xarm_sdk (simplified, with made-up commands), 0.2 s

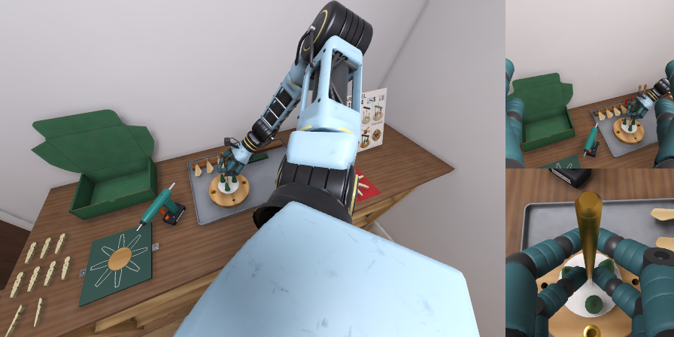R 384 -397 151, 50 53 -68, 73 -68 0, 0, tips 19 -7 130, 19 6 130, -19 9 131, -19 -9 131. L 349 135 685, 47 -88 -7, -88 -47 -1, 112, tips 19 66 131, 19 -66 131, -19 -66 131, -19 66 131. Base. Head -63 49. Camera 89 -70 654, 30 -58 -76, -89 -46 0
right.set_servo_cartesian([384.3, -396.8, 150.6, 179.8, -47.1, 47.1])
right.set_gripper_position(0)
right.move_thumb(18.6, -7.0, 130.1)
right.move_index(18.6, 6.5, 130.1)
right.move_middle(-18.6, 9.1, 131.1)
right.move_ring(-18.6, -9.2, 131.1)
left.set_servo_cartesian([349.3, 134.7, 684.9, -174.5, -85.9, -67.2])
left.set_gripper_position(850)
left.move_thumb(18.6, 66.1, 131.0)
left.move_index(18.6, -66.1, 131.0)
left.move_middle(-18.6, -66.1, 131.0)
left.move_ring(-18.6, 66.2, 131.0)
base.move(0.0, 0.0, 0.0)
head.move(-62.5, 49.1)

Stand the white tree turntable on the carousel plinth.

right.set_servo_cartesian([384.9, -396.5, 143.8, 179.8, -47.1, 47.1])
right.move_thumb(18.6, -5.5, 129.4)
right.move_index(18.6, 4.2, 129.2)
right.move_middle(-18.6, 3.6, 128.8)
right.move_ring(-18.6, -3.6, 128.8)
left.set_servo_cartesian([349.1, 134.5, 684.9, -173.9, -85.9, -67.7])
